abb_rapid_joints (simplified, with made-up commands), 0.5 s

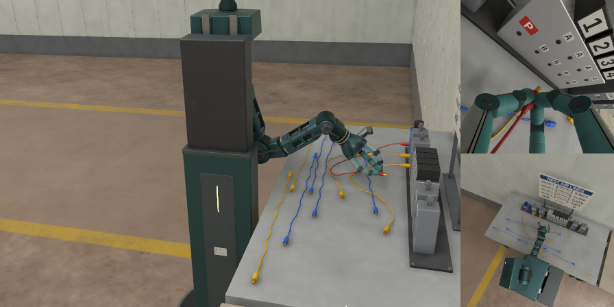R joints 91 10 115 19 -81 69, 54 -514 87, -35 -78 -52, -89 11 43, 5, tips 0 -13 152, 4 2 148, -12 7 151. Torso joints 663. Base. Camera -1620 -495 874, 87 27 -40, 28 -96 -4
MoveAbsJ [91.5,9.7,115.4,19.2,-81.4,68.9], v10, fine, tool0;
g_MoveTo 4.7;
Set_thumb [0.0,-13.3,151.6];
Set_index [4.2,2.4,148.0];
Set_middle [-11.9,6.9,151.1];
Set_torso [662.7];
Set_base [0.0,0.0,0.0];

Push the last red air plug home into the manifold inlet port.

MoveAbsJ [95.0,16.4,99.6,35.5,-82.1,45.5], v150, fine, tool0;
g_MoveTo 0.0;
Set_thumb [0.0,-7.3,148.7];
Set_index [2.4,1.5,146.8];
Set_middle [-2.9,1.9,146.1];
